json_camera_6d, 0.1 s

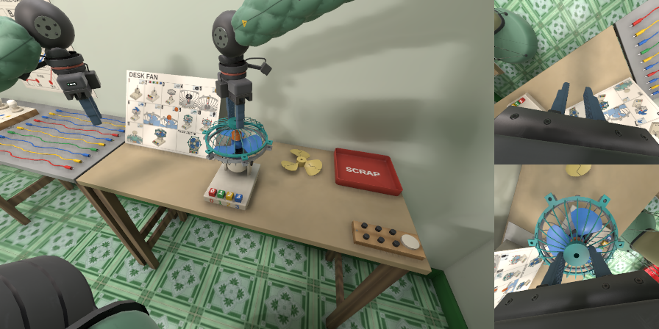R -33 -129 581, 0 76 65, 48 57 -66, 45. L -414 -129 551, 0 76 65, -48 -57 67, 28. Camera 509, 0 -76 -65
{"right": {"position": [-0.033, -0.129, 0.581], "rotation": [0.876, -0.315, 0.366, 0.483, 0.572, -0.663], "gripper": 0.045}, "left": {"position": [-0.414, -0.129, 0.551], "rotation": [-0.879, 0.311, -0.361, -0.477, -0.573, 0.667], "gripper": 0.028}}

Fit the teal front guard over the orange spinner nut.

{"right": {"position": [-0.034, -0.123, 0.586], "rotation": [0.875, -0.316, 0.366, 0.483, 0.572, -0.663], "gripper": 0.035}, "left": {"position": [-0.414, -0.129, 0.551], "rotation": [-0.879, 0.312, -0.361, -0.477, -0.573, 0.666], "gripper": 0.028}}
